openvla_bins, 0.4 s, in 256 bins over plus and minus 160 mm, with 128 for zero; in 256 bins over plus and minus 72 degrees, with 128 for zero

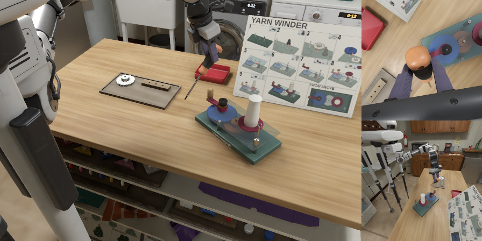R 95 -203 894, 30 63 72, 46 57 -68, 32. Base. Camera 1470, -1 -77 -64

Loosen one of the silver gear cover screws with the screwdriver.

131 154 77 132 181 146 52 128 128 128
